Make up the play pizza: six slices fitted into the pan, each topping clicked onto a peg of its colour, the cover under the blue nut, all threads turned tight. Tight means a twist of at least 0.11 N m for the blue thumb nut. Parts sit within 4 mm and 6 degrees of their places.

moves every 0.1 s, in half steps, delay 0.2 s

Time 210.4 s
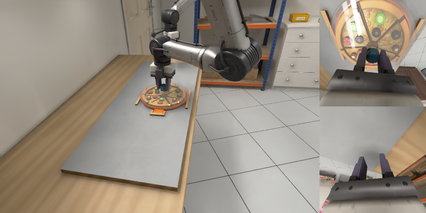C533 R507596539500600500459500591035e561510584 L494607446500600500589500454030e543557381

L500500500502516499500
hold
L500500500500500500500
L500500500500506500504
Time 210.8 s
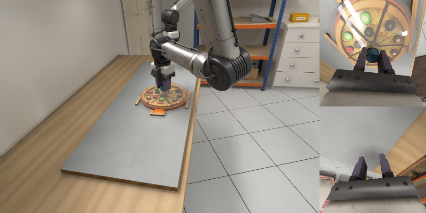C533 R507596539500600500459500591035e561510584 L494608446500600500572500431030e539559378

L500500500500534500500
L500500500500566500500
L498500501500592500500e420514458
L498500501500606500500
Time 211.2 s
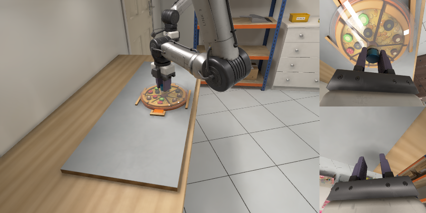C533 R507596539500600500459500591035e561510584 L494608446500600500559500419031e533560374

L498500499500612500500
L500500500500614500500e398502468
L500500500500616500500
L498500501500616500500
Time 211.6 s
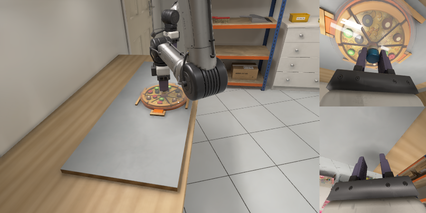C533 R507596539500600500459500591035e561510584 L494608446500600500485500401031e513561367

L500500500500614500500
L500500500500614500500
L500500500500614500500
L499500502500614500500e407480509
